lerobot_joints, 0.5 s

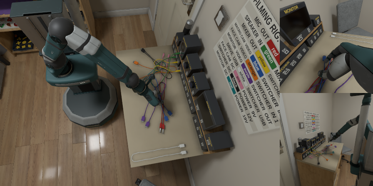R joints -59 26 107 2 73, 350 565 122, -27 67 -69, 96 12 -26, 16, tips 15 25 124, 15 68 125, 7 43 74. Torso joints 506. Base. Camera 651 355 996, -37 10 -92, 17 99 4
{"j1.pos": -59.5, "j2.pos": 25.6, "j3.pos": 107.1, "j4.pos": 2.5, "j5.pos": 73.2, "grip.pos": 17, "thumb_x.pos": 14.6, "thumb_y.pos": 24.7, "thumb_z.pos": 124.1, "index_x.pos": 15.3, "index_y.pos": 68.3, "index_z.pos": 125.2, "middle_x.pos": 6.6, "middle_y.pos": 43.3, "middle_z.pos": 73.9, "t1.pos": 506.2, "forward.pos": 0.0, "left.pos": 0.0, "turn_left.pos": 0.0}

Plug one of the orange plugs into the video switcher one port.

{"j1.pos": -71.4, "j2.pos": 14.0, "j3.pos": 120.4, "j4.pos": 1.1, "j5.pos": 27.7, "grip.pos": 17, "thumb_x.pos": 14.7, "thumb_y.pos": 24.5, "thumb_z.pos": 124.2, "index_x.pos": 15.2, "index_y.pos": 68.4, "index_z.pos": 125.1, "middle_x.pos": 6.5, "middle_y.pos": 43.5, "middle_z.pos": 73.7, "t1.pos": 506.2, "forward.pos": 0.0, "left.pos": 0.0, "turn_left.pos": 0.0}
